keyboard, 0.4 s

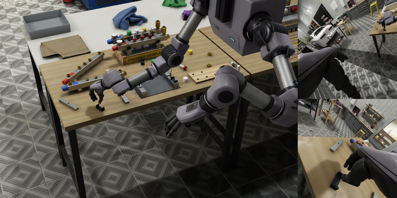R -284 1283 1647, -4 100 4, -79 -6 61, 20, tips 15 29 124, 22 65 126, 5 64 125, -11 40 66, -27 38 59. L 122 877 957, 0 100 0, 98 0 -19, 96, tips 15 12 123, 26 -105 124, 5 -106 125, -16 -106 122, -40 -102 103. Base. Camera 1335, 0 61 79, 100 1 0

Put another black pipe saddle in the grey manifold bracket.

R> a2 f18 x7 thumb 1 6 -1 index 0 -3 -1 middle 0 -2 -1
